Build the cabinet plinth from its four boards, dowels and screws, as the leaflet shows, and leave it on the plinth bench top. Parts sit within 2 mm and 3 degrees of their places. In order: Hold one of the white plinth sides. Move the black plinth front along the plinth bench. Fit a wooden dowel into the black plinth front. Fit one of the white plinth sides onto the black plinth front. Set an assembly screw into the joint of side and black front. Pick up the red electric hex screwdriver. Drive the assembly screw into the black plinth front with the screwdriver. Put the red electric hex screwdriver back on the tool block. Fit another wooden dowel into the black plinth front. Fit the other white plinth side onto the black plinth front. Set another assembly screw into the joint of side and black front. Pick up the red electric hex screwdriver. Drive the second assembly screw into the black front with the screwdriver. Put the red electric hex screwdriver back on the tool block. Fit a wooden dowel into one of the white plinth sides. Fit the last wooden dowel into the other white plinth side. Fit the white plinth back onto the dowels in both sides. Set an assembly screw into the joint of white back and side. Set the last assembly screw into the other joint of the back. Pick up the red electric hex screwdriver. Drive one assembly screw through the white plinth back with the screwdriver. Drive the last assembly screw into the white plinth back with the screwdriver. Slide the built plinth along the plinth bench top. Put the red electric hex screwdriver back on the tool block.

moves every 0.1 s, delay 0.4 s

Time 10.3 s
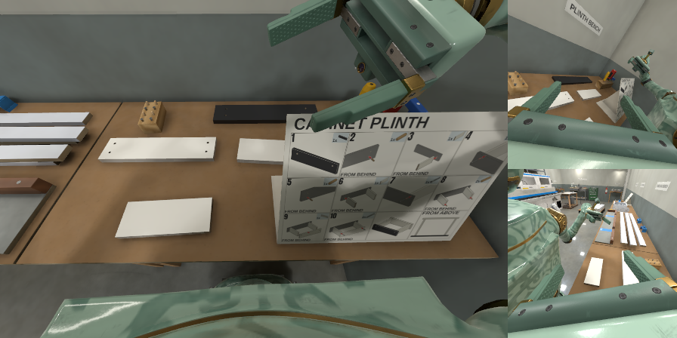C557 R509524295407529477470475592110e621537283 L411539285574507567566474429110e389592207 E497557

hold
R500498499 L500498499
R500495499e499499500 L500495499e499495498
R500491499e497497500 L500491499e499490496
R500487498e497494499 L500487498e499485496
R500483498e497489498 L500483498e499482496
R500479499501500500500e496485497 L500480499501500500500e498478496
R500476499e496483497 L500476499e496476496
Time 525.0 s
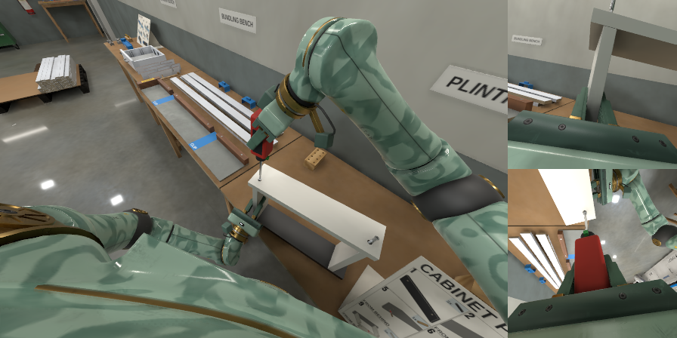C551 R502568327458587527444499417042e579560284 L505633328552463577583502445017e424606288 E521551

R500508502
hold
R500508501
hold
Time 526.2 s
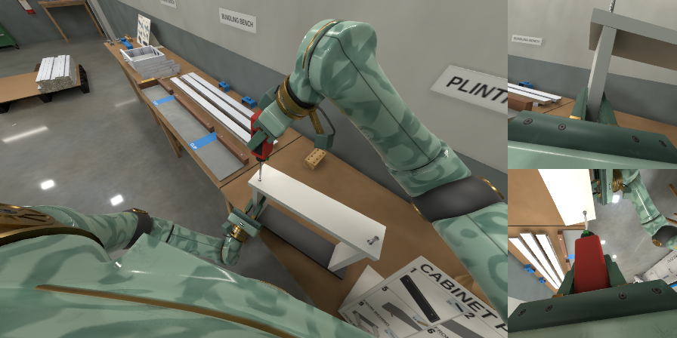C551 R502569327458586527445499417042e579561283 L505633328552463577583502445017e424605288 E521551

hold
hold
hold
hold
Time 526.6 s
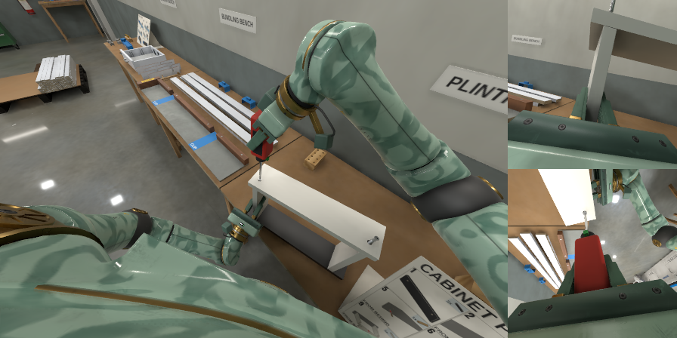C551 R502569327458586527445499417042e579561283 L505633328552463577583502445017e424605289 E521551

hold
R500508502
hold
hold
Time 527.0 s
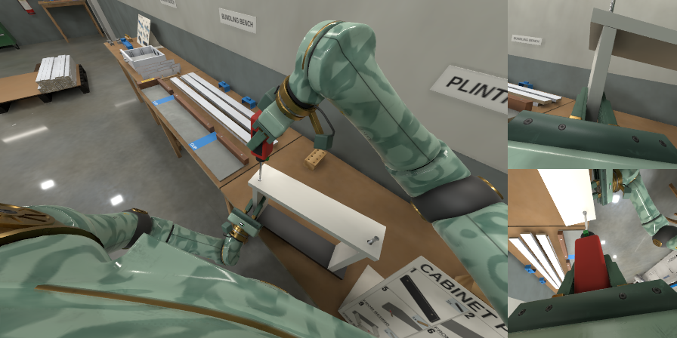C551 R502569327458587527445499417042e579561283 L505633328552463577583502445017e424605289 E521551

hold
hold
hold
hold
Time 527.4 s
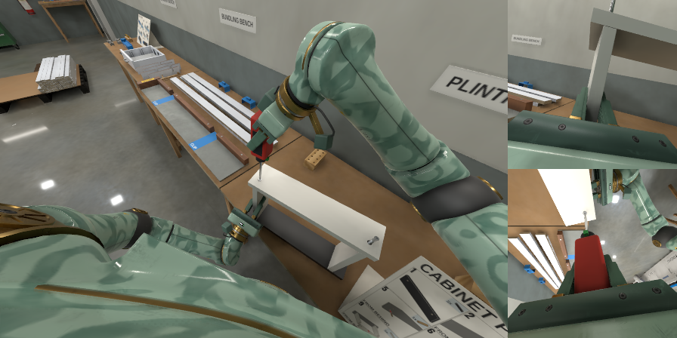C551 R502569327458587527445499417042e579561283 L505633328552463577583502445017e423605289 E521551

hold
hold
hold
hold
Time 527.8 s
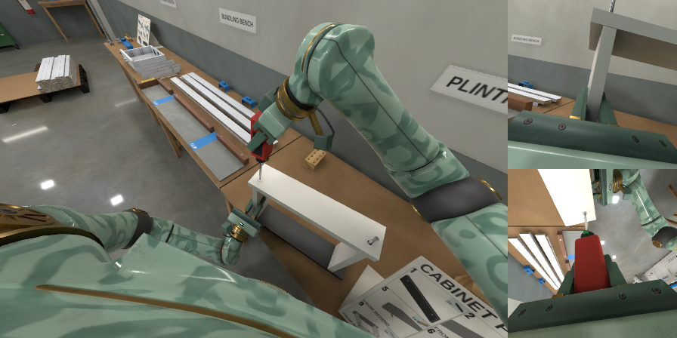C551 R502570327458587526445499416042e579561283 L505633328552463577583502445017e423605289 E521551

hold
hold
hold
hold
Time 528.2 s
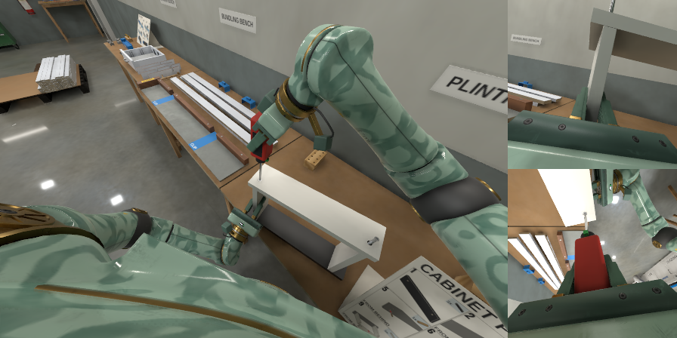C551 R502570327458587526446499416042e579561283 L505633328553463576583502444017e423605289 E521551

hold
hold
hold
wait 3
R500502502
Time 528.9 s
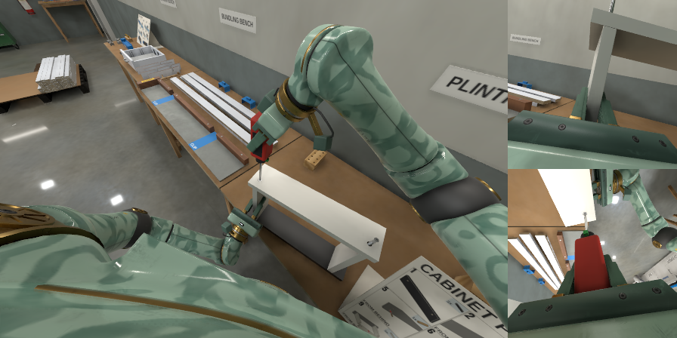C551 R502570327458587526445499416042e579561283 L505633328553463576583502444017e423605289 E521551

R500499502
R500496501
R500493501
R500486501
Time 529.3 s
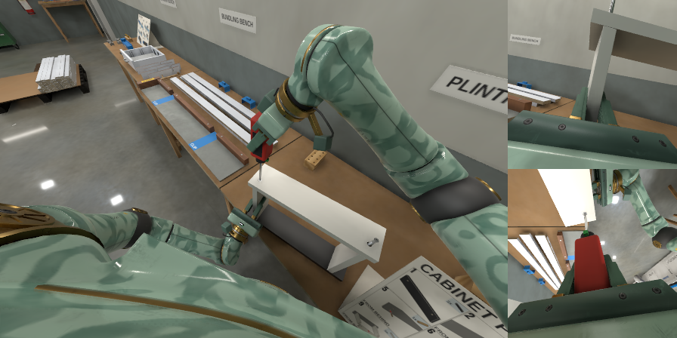C551 R502570327458587526445499417042e579561283 L505633328553462576583502444018e423605289 E521551

R500480500
R500482499
R500484499
R500490499
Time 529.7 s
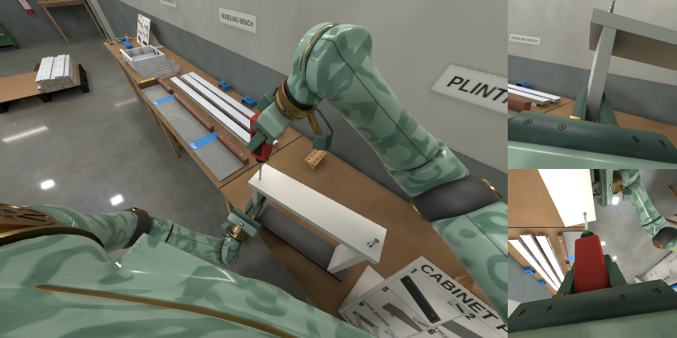C551 R502569327459587527443498418042e578558284 L505633328553462576583502444017e423605288 E521551

hold
hold
hold
hold
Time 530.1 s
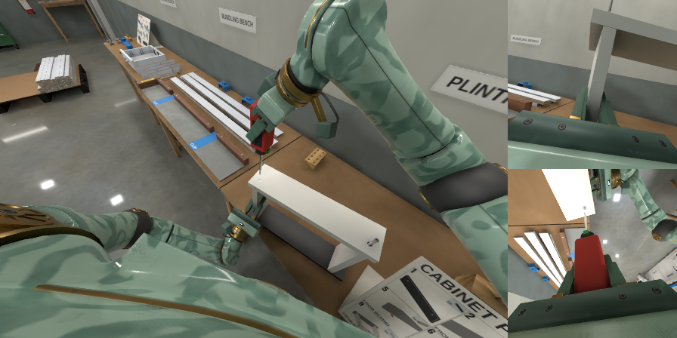C551 R502562327459587528442499419042e579554285 L505633328552462576583502444017e423605288 E521551

hold
R501499500
hold
hold
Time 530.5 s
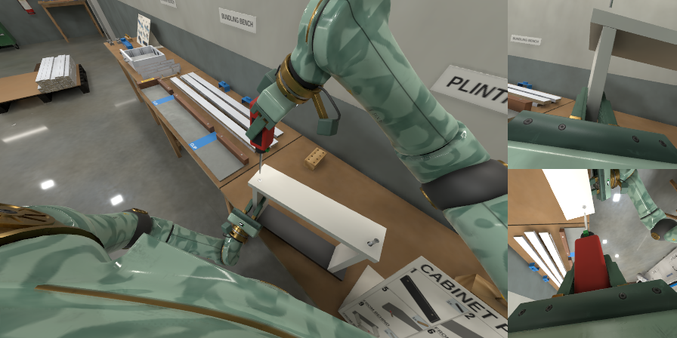C551 R502562327459587528442499419042e579553285 L505633328552462576583502444017e423605288 E521551

hold
hold
hold
R507486494499500502500
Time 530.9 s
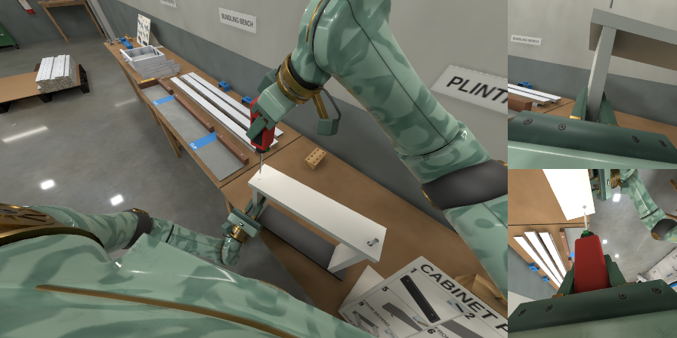C551 R502562327459587528442499419042e579553285 L505633328552462576583502444017e423605288 E521551

R515474487498500504500e517489497
R526470479498500506500e527490492
R533474474499500506500e537491486
R538481471499500505500e540496481
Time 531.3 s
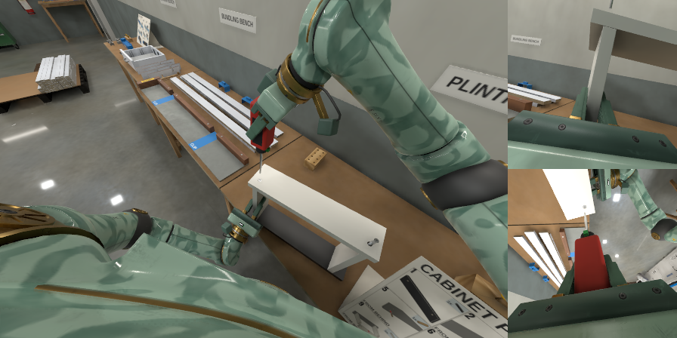C551 R503561327458587528442498419042e579553285 L505633328552462576583502444017e424605288 E521551

R540489469499500504500e540501477
R542494468500500502500e542503472
R543497467501500501500e541503468
R542498468e539503465
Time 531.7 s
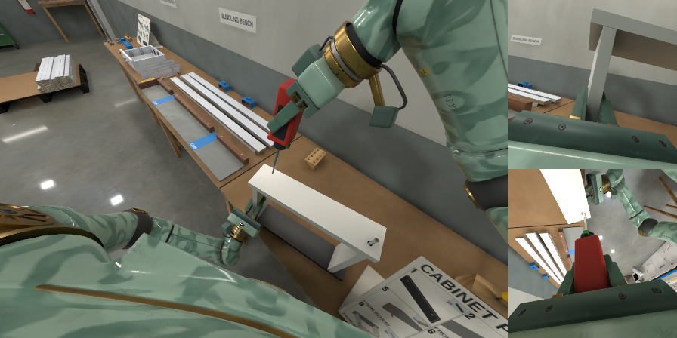C551 R514550318451583527442492419042e590549281 L505633328552462576583502444017e423605288 E521551

R542499468501500499500e537503462
R543501468501500498500
R543502468501500496500
R543504468501500495500
